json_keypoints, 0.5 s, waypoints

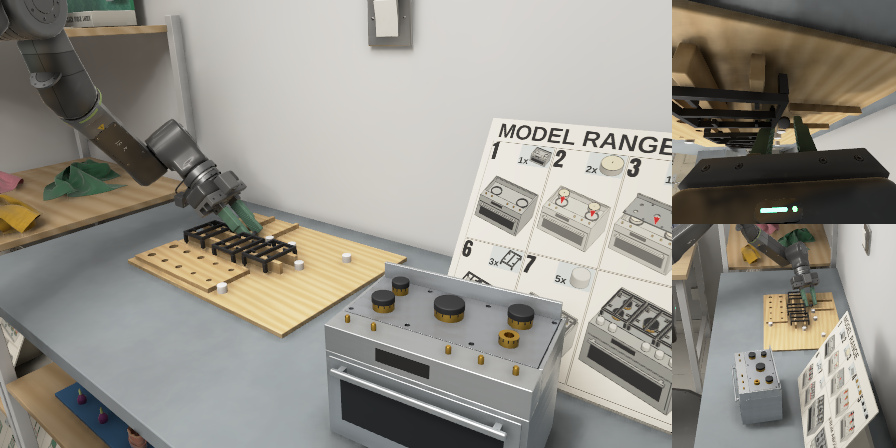R 722 -21 24, 8 -69 -72, 99 11 0, 27. Base. Camera 5 -650 393, 80 49 -36, 51 -86 -4
{"arm": {"points": [712.7, 61.9, 110.9, 698.8, -23.3, 24.3, 745.8, -18.0, 24.4]}, "base": [0.0, 0.0, 0.000]}

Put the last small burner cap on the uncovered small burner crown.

{"arm": {"points": [712.3, 61.7, 122.5, 706.9, -22.5, 35.9, 737.0, -19.1, 35.9]}, "base": [-0.1, 0.0, 0.000]}
